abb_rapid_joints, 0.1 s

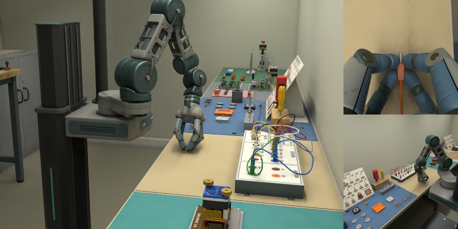R joints 45 -102 27 136 23 42 -89, 346 -45 23, 0 -53 -85, -70 60 -37, 16, tips 0 -15 158, 17 0 157, 0 20 155, -19 0 156. Torso joints 556. Base. Camera 617 -1551 525, -21 95 -24, 98 22 1
MoveAbsJ [45.2,-102.2,27.3,135.6,22.7,42.5,-89.3], vmax, fine, tool0;
g_MoveTo 16.0;
Set_thumb [0.0,-15.4,157.6];
Set_index [16.6,0.0,157.3];
Set_middle [0.0,19.5,155.4];
Set_ring [-19.0,0.0,155.6];
Set_torso [556.1];
Set_base [0.0,0.0,0.0];

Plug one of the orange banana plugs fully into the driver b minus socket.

MoveAbsJ [45.2,-102.1,27.9,135.5,22.6,42.0,-89.4], vmax, fine, tool0;
g_MoveTo 15.5;
Set_thumb [0.0,-10.4,157.6];
Set_index [11.6,0.0,157.4];
Set_middle [0.0,23.3,157.3];
Set_ring [-22.9,0.0,157.4];
